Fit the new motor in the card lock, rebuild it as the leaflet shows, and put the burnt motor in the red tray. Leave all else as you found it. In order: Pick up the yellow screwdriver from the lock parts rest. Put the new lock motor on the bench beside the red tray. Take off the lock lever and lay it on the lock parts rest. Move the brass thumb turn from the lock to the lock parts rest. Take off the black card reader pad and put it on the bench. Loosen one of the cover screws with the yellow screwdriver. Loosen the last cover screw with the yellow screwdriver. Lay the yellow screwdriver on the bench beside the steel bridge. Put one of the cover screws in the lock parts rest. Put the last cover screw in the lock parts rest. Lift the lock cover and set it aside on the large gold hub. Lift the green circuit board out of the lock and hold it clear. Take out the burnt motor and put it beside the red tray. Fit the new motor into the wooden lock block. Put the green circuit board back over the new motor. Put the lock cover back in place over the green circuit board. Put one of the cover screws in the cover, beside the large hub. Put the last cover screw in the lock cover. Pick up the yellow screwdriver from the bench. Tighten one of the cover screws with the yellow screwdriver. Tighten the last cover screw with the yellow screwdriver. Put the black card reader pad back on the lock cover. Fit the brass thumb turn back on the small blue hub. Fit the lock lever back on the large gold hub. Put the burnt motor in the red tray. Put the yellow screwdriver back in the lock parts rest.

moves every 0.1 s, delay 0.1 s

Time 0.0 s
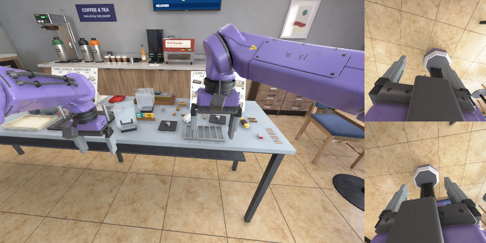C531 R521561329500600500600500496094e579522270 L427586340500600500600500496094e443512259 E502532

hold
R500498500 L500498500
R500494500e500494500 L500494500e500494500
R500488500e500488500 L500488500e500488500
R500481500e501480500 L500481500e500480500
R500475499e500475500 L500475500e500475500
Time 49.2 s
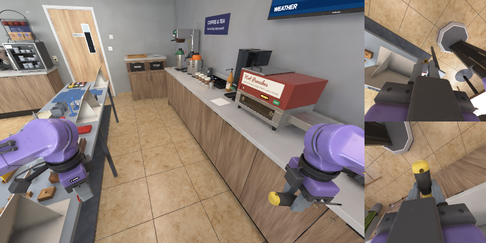C531 R578601304500600500504500600032e632565242 L428602309500600500567500426019e370563250 E502532

B544503567
B540503560
R500499498 B537503553
B532502547
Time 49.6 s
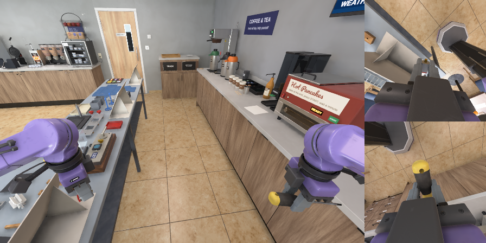C531 R578601304500600500504500600032e632565237 L428602309500600500567500426019e371563251 E502532

B528502538
B522501530
R501499498 L501499499 B517501522
B512501515
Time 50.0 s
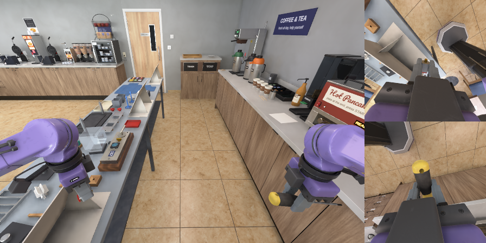C531 R578601304501600500504500600032e632565242 L428602309500600500567500426019e371563250 E503532

R502499497 B507501510
hold
hold
hold
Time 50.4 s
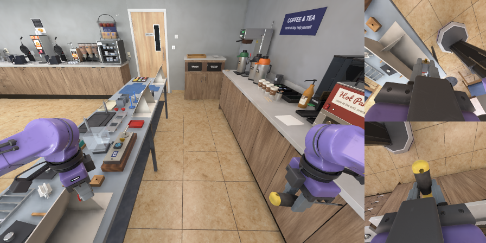C531 R579601304500600500504500600032e632566242 L428602310500600500567500426019e371563251 E502532

hold
hold
hold
hold
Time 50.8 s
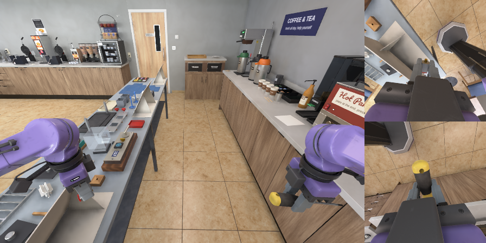C531 R579601304500600501504499600032e632566242 L428602310500600500567500426019e371563251 E502532

hold
hold
hold
hold
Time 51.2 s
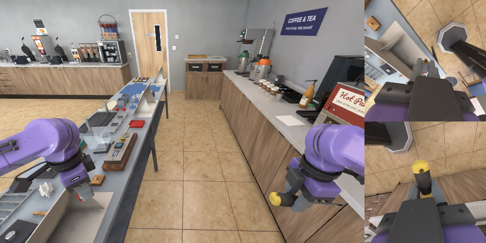C531 R579601304500600501504499600032e632566242 L428602310500600500567500426019e371563251 E502532

B500500500 E500501
E498516
E496544
E493574
E491590
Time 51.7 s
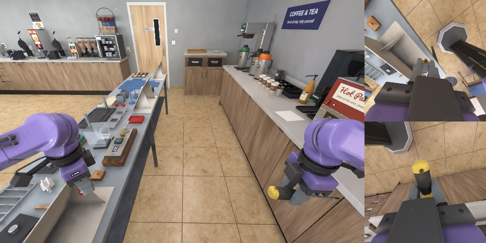C537 R578599306500600500503500600032e632563244 L428599310500600500568500426019e370560251 E502537

E492585
E494559
hold
hold
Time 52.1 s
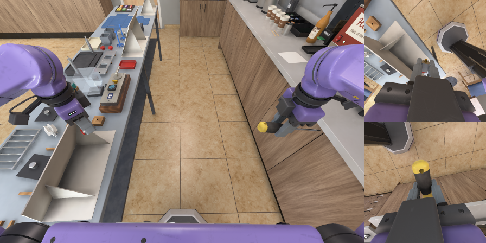C555 R575591313500600500500500600032e631556253 L425592313500600500570500428019e370553252 E500556

hold
hold
hold
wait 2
B502500500
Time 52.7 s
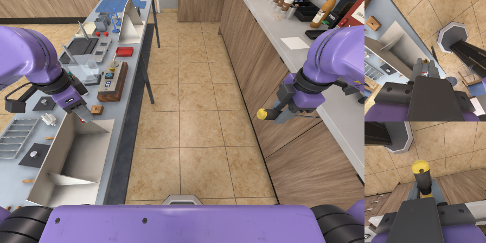C557 R575591313500600500500500600032e631556254 L425591313500600500570500429019e370553252 E500557

B507500500
B513500500
B518500499
B523500498
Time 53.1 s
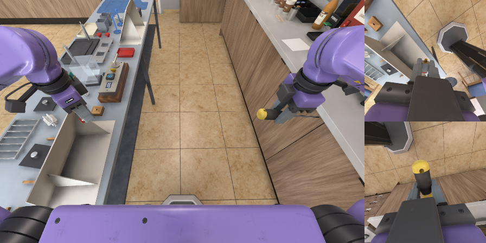C557 R575591314500600501500499600032e631556255 L425591313500600500570500429019e370553252 E500557

B528500498
B534500497
B539499497
B543499498
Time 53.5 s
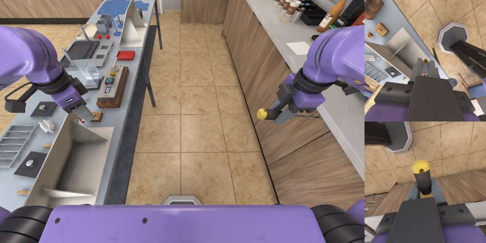C557 R575591314500600501500499600032e631556255 L425591313500600500570500429019e370553252 E500557

B548499500
B552499502
B556499502
B560499503
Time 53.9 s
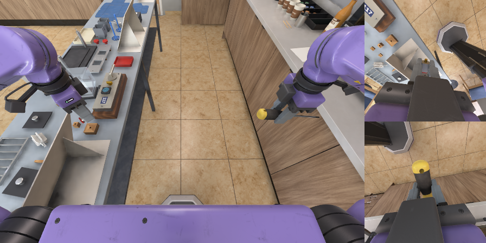C557 R575591313500600501500499600032e631556254 L425591313500600500570500429019e370553252 E500557

B564499505
B566500506
B569500507
B571500506
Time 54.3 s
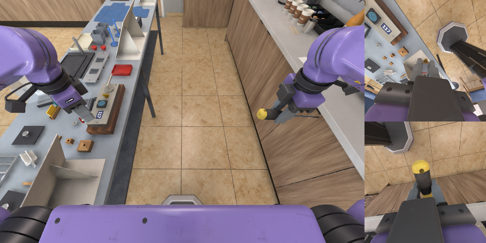C557 R575591313500600501500499600032e631556254 L425591313500600500570500429019e370553252 E500557

B573500505
B575500506
B576500506
B577500506
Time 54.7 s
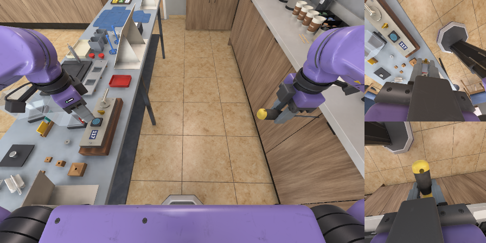C557 R575591313500600501500499600032e631556250 L425591313500600500570500429019e370553248 E500557

B578500507
B578500507
B577500507
B576500506
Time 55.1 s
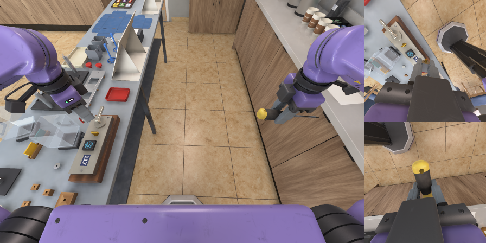C557 R575591313500600500500500600032e631556254 L425591313500600500570500429019e370553251 E500557

B575500506
B574500506
B572500506
B569500506
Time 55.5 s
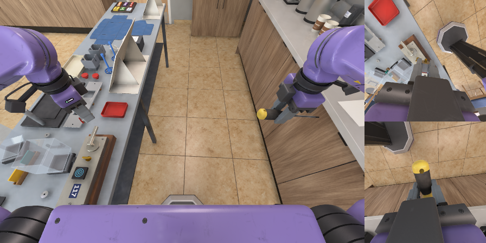C557 R575591313500600500500500600032e631556254 L425591313500600500570500429019e370553251 E500557

B567500506
B564500505
B560500505
B556500505
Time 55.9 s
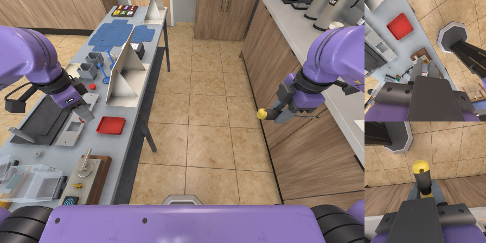C557 R575591313500600500500500600032e631556250 L425592313500600500570500429019e370553248 E500557

B553500504
B549500504
B545500504
B540500503
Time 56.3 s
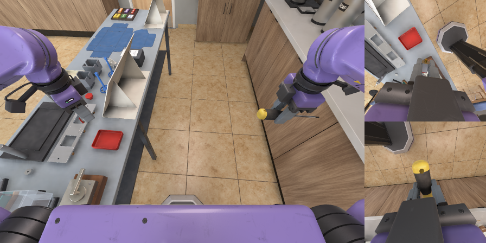C557 R575591313500600500500500600032e631556251 L425592313500600500570500429019e370553249 E500557

B535500502
B529500502
B524500502
B519500502
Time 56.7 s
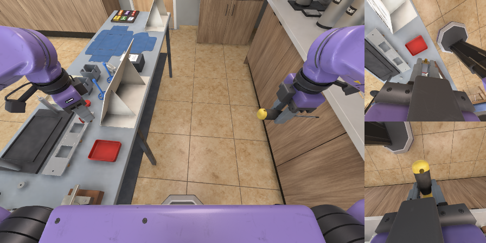C557 R575591313500600500500500600032e631556254 L425592313500600500570500429019e370553251 E500557

B514500501
B508500500
B503500500
B500500504
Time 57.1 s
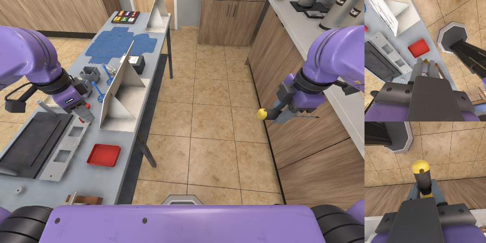C557 R575591313500600500500500600032e631556253 L425592313500600500570500429019e370553251 E500557

B499500511
B500500521
B500500529
R498500502 L498501501 B500500537
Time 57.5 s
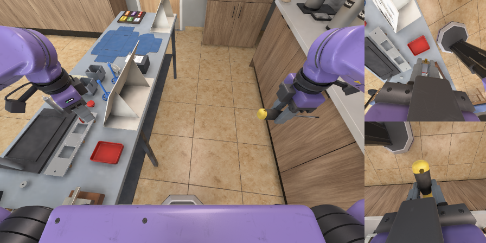C557 R575591313500600501500499600032e631556253 L425591313500600500570500429019e370553254 E500557

B500500544
B500500551
B500500558
B500500564
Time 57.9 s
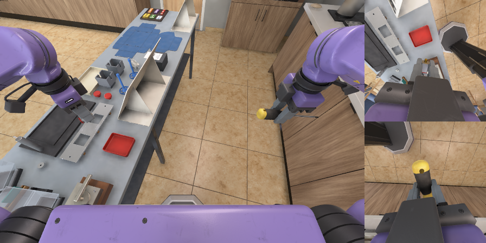C557 R575591314500600500500500600032e631555254 L425592313500600500570500429019e369553252 E500557

L499500499 B500500569
B500500573
R499499500 B500500577
B500500581
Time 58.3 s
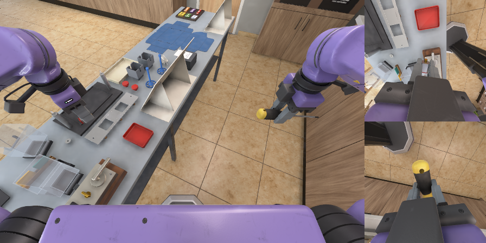C557 R575591313500600500500500600032e632555250 L424592313500600500570500429019e370553255 E500557

B500500584
B500500586
B500500586
R500500500 B500500586
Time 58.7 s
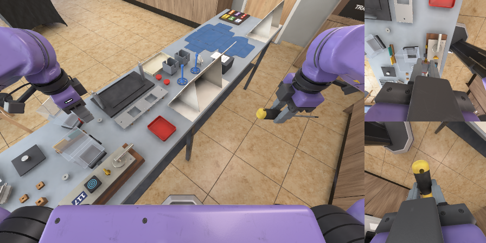C557 R575591314500600500500500600032e631555254 L424592313500600500570500429019e369553251 E500557

B500500586
B500500585
B501500583
B501500580
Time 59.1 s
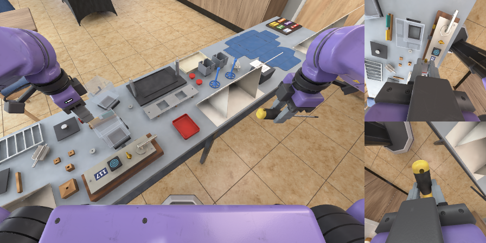C557 R575591314500600500500500600032e632555250 L424592313500600500570500429019e371553255 E500557

B500500576
B500500571
B500500566
B500500561
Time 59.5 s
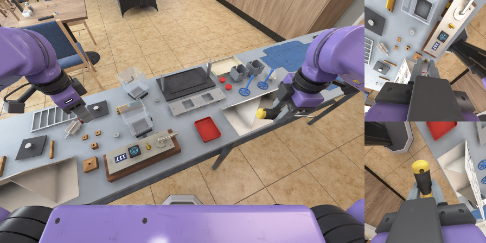C557 R575591314500600500500500600032e631555255 L424592313500600500570500429019e370553251 E500557

B500500554
L501499500 B500500547
R501500499 B500500540
B500500533
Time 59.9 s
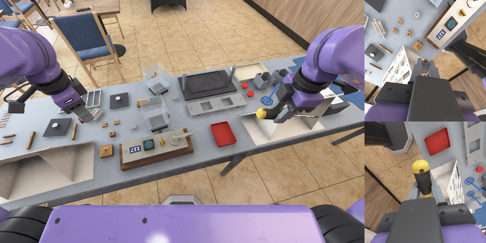C557 R575591314500600500500500600032e631555254 L425591313500600500570500429019e370553251 E500557

L501500500 B500500525
B500500517
R501499499 L501500501 B500500509
hold
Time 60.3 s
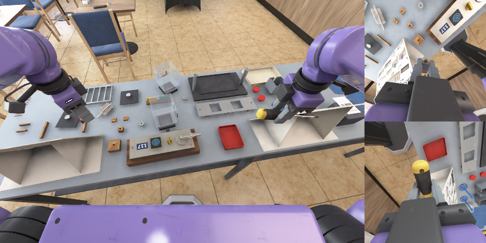C557 R575591313500600500500500600032e631555254 L425592313500600500570500429019e370553252 E500557

hold
R501500500
hold
hold
